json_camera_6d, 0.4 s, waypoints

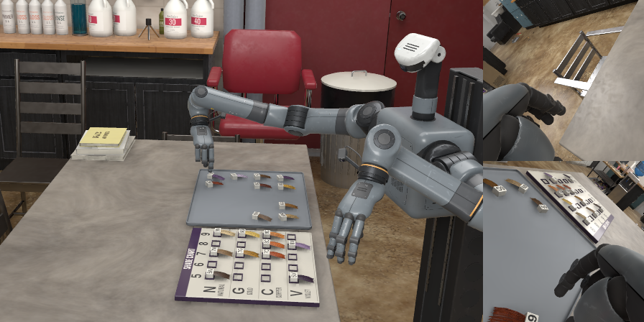R -119 16 2264, -2 95 31, 17 31 -94, 23, tips 17 19 124, 26 73 125, 6 44 74, -13 40 66. L 222 172 1385, -2 94 34, 54 -28 80, 96, tips 17 13 122, 29 -106 123, 6 -107 125, -18 -107 121. Base. Camera 1633, 2 -94 -34
{"right": {"position": [-0.119, 0.016, 2.264], "rotation": [0.986, -0.032, 0.164, 0.166, 0.306, -0.938], "gripper": 0.023, "thumb": [0.017, 0.019, 0.124], "index": [0.026, 0.073, 0.125], "middle": [0.006, 0.044, 0.074], "ring": [-0.013, 0.040, 0.066]}, "left": {"position": [0.222, 0.172, 1.385], "rotation": [-0.842, -0.201, 0.500, 0.539, -0.277, 0.796], "gripper": 0.096, "thumb": [0.017, 0.013, 0.122], "index": [0.029, -0.106, 0.123], "middle": [0.006, -0.107, 0.125], "ring": [-0.018, -0.107, 0.121]}, "base": [0.000, 0.000, 0.000]}

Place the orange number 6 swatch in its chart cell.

{"right": {"position": [-0.113, 0.061, 2.276], "rotation": [0.983, -0.036, 0.178, 0.180, 0.311, -0.933], "gripper": 0.023, "thumb": [0.017, 0.019, 0.124], "index": [0.026, 0.072, 0.125], "middle": [0.006, 0.044, 0.075], "ring": [-0.013, 0.040, 0.067]}, "left": {"position": [0.222, 0.172, 1.385], "rotation": [-0.842, -0.201, 0.500, 0.539, -0.277, 0.796], "gripper": 0.096, "thumb": [0.017, 0.013, 0.122], "index": [0.029, -0.106, 0.123], "middle": [0.006, -0.107, 0.125], "ring": [-0.018, -0.107, 0.121]}, "base": [0.000, 0.000, 0.000]}
